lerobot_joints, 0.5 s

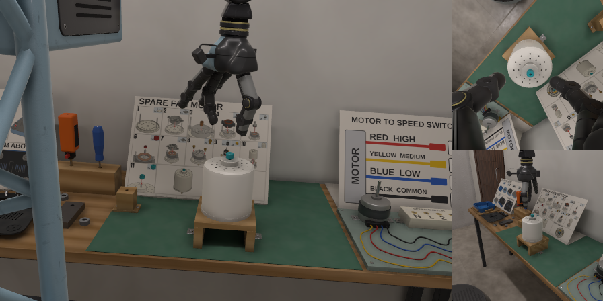R joints -4 47 -35 123 -118 -29 54, 539 -223 1080, 1 1 -100, 69 72 2, 68, tips 0 -46 176, 30 124 157, 0 45 178, -30 125 157. Torso joints 798. Base. Camera -286 -278 1285, 95 6 -32, 9 -99 6
{"j1.pos": -3.8, "j2.pos": 47.2, "j3.pos": -34.7, "j4.pos": 123.2, "j5.pos": -118.1, "j6.pos": -29.3, "j7.pos": 53.9, "grip.pos": 45, "thumb_x.pos": 0.0, "thumb_y.pos": -46.5, "thumb_z.pos": 176.2, "index_x.pos": 30.3, "index_y.pos": 124.3, "index_z.pos": 156.8, "middle_x.pos": 0.0, "middle_y.pos": 45.1, "middle_z.pos": 178.1, "ring_x.pos": -30.3, "ring_y.pos": 124.6, "ring_z.pos": 156.8, "t1.pos": 798.0, "forward.pos": 0.0, "left.pos": 0.0, "turn_left.pos": 0.0}

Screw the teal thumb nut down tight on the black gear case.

{"j1.pos": -7.9, "j2.pos": 42.0, "j3.pos": -38.4, "j4.pos": 128.2, "j5.pos": -122.8, "j6.pos": -29.7, "j7.pos": 57.3, "grip.pos": 46, "thumb_x.pos": 0.0, "thumb_y.pos": -47.8, "thumb_z.pos": 176.3, "index_x.pos": 30.3, "index_y.pos": 124.4, "index_z.pos": 156.7, "middle_x.pos": 0.0, "middle_y.pos": 45.3, "middle_z.pos": 177.8, "ring_x.pos": -30.3, "ring_y.pos": 124.7, "ring_z.pos": 156.7, "t1.pos": 797.7, "forward.pos": 0.0, "left.pos": 0.0, "turn_left.pos": 0.0}
